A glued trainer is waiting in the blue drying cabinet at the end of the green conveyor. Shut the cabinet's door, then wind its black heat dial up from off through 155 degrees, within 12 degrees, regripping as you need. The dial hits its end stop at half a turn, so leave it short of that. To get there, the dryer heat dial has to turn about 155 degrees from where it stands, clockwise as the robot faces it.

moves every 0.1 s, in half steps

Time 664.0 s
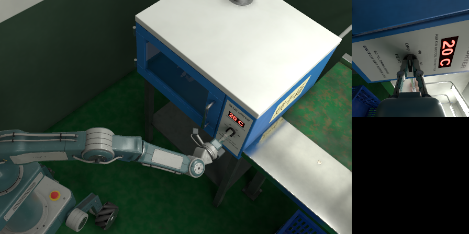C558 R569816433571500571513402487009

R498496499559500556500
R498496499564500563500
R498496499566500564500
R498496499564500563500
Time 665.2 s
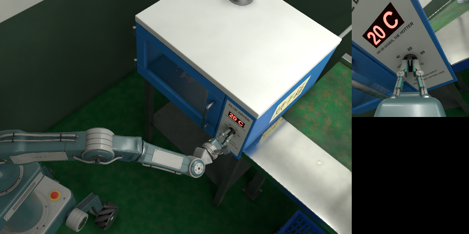C558 R569816433571500571555562445009

R498496499562500562500
R498496499548500549500
R498496499531500533500
R498496499515500515500
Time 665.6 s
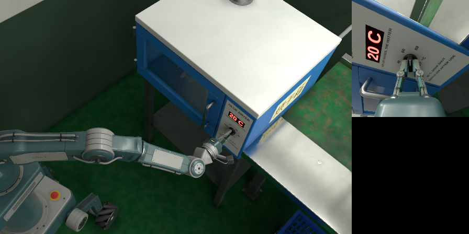C558 R569816433570500571531590470009

R498496499505500504517
hold
hold
hold
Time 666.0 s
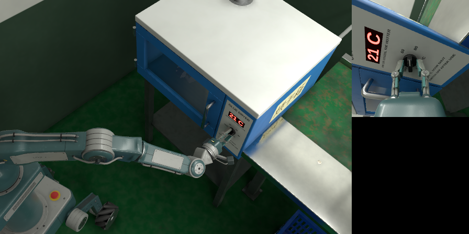C558 R569816433571500571530591470026

hold
hold
R483494488500500500540
R470494474500500500540
R456494457500500500540
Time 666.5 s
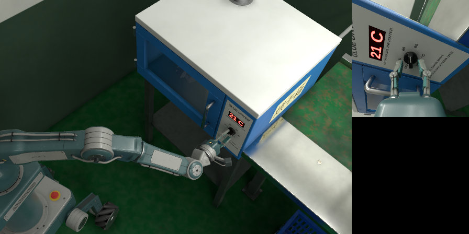C558 R566815430571500571530591470038

R443496445500500500532
R437496440
R438496438
R445496446
